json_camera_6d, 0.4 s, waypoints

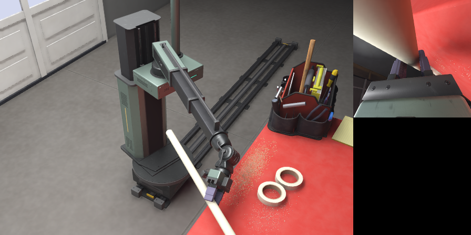R 133 309 1421, -39 87 -30, 59 49 64, 31. Base. Camera 1233, -1 -78 -62
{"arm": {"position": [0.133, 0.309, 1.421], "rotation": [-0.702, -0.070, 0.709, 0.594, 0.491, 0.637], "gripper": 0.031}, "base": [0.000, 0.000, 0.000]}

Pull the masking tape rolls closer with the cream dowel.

{"arm": {"position": [0.108, 0.294, 1.438], "rotation": [-0.570, -0.112, 0.814, 0.642, 0.557, 0.527], "gripper": 0.000}, "base": [0.000, 0.000, 0.000]}
